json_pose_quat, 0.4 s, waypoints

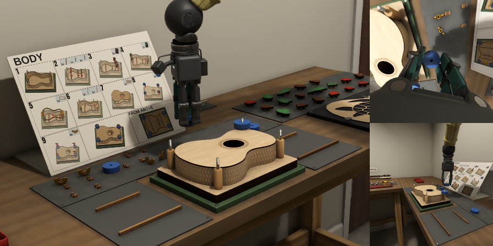R 707 -136 998, 0 0 -100, 75 -66 0, 37. Base. Camera -67 938 1437, 56 -76 -33, -81 -58 -4
{"arm": {"position": [0.707, -0.136, 0.998], "rotation": [0.000, 0.912, 0.411, 0.001], "gripper": 0.037}, "base": [0.000, 0.000, 0.000]}

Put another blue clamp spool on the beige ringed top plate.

{"arm": {"position": [0.677, -0.042, 1.023], "rotation": [-0.002, 0.911, 0.412, 0.000], "gripper": 0.027}}
